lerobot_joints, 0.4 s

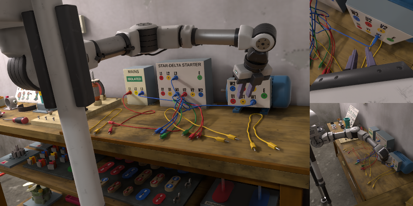R joints 26 97 99 74 106 101 58, 629 -499 106, 47 21 -86, 41 -91 0, 24. Torso joints 572. Base. Camera -287 -426 343, 93 26 -26, 24 -97 -11
{"j1.pos": 25.7, "j2.pos": 97.2, "j3.pos": 98.7, "j4.pos": 74.3, "j5.pos": 106.4, "j6.pos": 100.7, "j7.pos": 57.8, "grip.pos": 21, "t1.pos": 572.1, "forward.pos": 0.0, "left.pos": 0.0, "turn_left.pos": 0.0}

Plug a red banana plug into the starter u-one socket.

{"j1.pos": 29.8, "j2.pos": 103.9, "j3.pos": 109.2, "j4.pos": 69.4, "j5.pos": 85.0, "j6.pos": 104.5, "j7.pos": 30.2, "grip.pos": 21, "t1.pos": 572.5, "forward.pos": 0.0, "left.pos": 0.0, "turn_left.pos": 0.0}
